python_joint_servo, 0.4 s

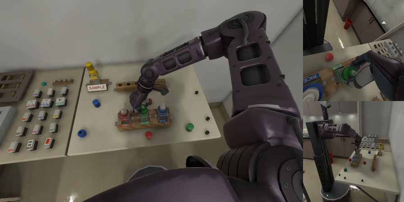R joints 96 36 -126 107 109 -40 -53, 405 -79 139, 6 -20 -98, -29 93 -21, 30, tips 12 17 104, 21 60 105, 6 61 105, -8 34 48, -18 35 44. Torso joints 771. Base. Head -19 58. Camera 117 -24 658, 51 -17 -84, -32 -95 0
arm.servo_j([1.679, 0.636, -2.194, 1.863, 1.901, -0.702, -0.927])
arm.gripper.move(0.030)
arm.move_thumb(0.012, 0.017, 0.104)
arm.move_index(0.021, 0.060, 0.105)
arm.move_middle(0.006, 0.061, 0.105)
arm.move_ring(-0.008, 0.034, 0.048)
arm.move_little(-0.018, 0.035, 0.044)
torso.move(0.771)
base.move(0.000, 0.000, 0.000)
head.move(-0.325, 1.005)

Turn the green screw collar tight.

arm.servo_j([1.681, 0.711, -2.224, 2.050, 1.168, -0.605, 0.402])
arm.gripper.move(0.015)
arm.move_thumb(0.015, 0.032, 0.101)
arm.move_index(0.019, 0.053, 0.104)
arm.move_middle(0.005, 0.054, 0.103)
arm.move_ring(-0.009, 0.035, 0.047)
arm.move_little(-0.018, 0.035, 0.043)
torso.move(0.774)
head.move(-0.323, 1.005)
